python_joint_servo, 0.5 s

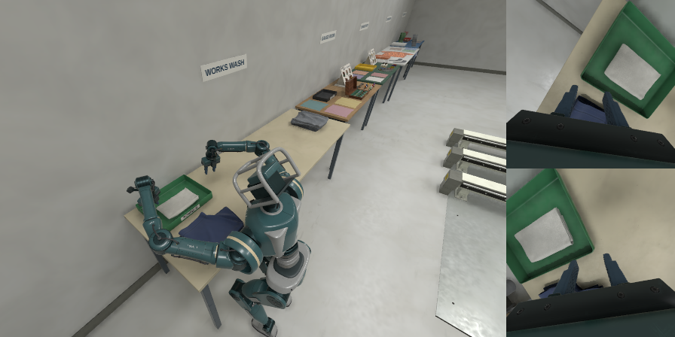R joints 111 32 -99 75 -81 86 -118, 583 -176 233, 23 4 -97, -31 -94 -11, 47. L joints 102 31 -81 61 -92 96 -134, 619 230 252, 22 -5 -98, 26 -96 11, 47. Torso joints 322. Base. Camera -255 562 1110, 44 -65 -62, -84 -55 -2
right.servo_j([1.937, 0.553, -1.719, 1.317, -1.407, 1.496, -2.058])
right.gripper.move(0.047)
left.servo_j([1.784, 0.535, -1.412, 1.056, -1.605, 1.679, -2.338])
left.gripper.move(0.047)
torso.move(0.322)
base.move(0.000, 0.000, 0.000)

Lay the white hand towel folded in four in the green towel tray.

right.servo_j([1.956, 0.614, -1.724, 1.363, -1.404, 1.539, -2.421])
right.gripper.move(0.050)
left.servo_j([1.801, 0.570, -1.422, 1.075, -1.607, 1.714, -2.667])
left.gripper.move(0.050)
torso.move(0.323)
